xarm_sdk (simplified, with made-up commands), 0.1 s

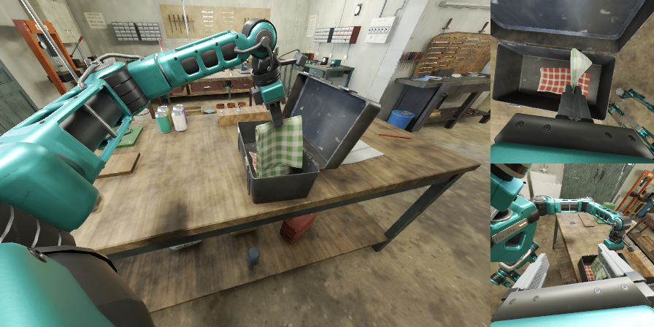R 381 -77 485, -29 83 -47, 78 49 39, 94. L 558 197 244, 33 -18 -93, -78 -61 -16, 5. Camera 115 44 439, 68 40 -61, 51 -86 0
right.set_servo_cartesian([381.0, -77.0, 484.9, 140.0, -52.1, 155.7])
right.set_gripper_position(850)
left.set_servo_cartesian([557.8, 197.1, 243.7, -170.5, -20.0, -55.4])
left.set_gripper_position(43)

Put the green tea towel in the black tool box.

right.set_servo_cartesian([380.9, -77.0, 484.9, 140.0, -52.1, 155.7])
left.set_servo_cartesian([574.8, 212.2, 215.4, -168.4, -20.1, -56.1])
left.set_gripper_position(0)
